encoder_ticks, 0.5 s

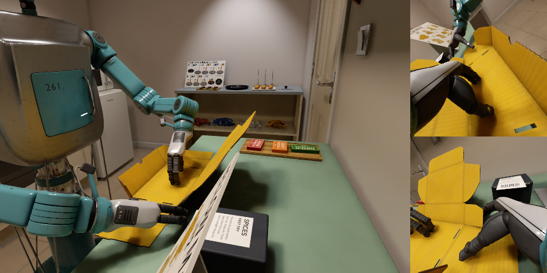R joints 21 21 -6 77 78 -53 -1, 539 -183 818, -1 82 -57, 100 1 0, 96, tips 15 -12 123, 21 107 124, 4 107 125. L joints 45 11 -43 75 59 -70 -47, 499 18 807, 1 -1 -100, -16 99 -1, 70, tips 14 -3 124, 21 -88 126, 4 -88 125. Torso joints 314. Base. Camera 788 -606 1162, -28 90 -32, 96 29 -3
2287,2287,1982,2919,2930,1444,2041,96,15,-12,123,21,107,124,4,107,125,2559,2177,1555,2898,2722,1251,1515,70,14,-3,124,21,-88,126,4,-88,125,314,0,0,2048

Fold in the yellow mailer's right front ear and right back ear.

2185,2275,1911,3195,2588,1427,2315,96,16,-13,123,21,105,124,4,106,125,2554,2175,1550,2882,2717,1257,1507,68,15,-6,124,21,-88,125,4,-89,126,313,0,0,2048
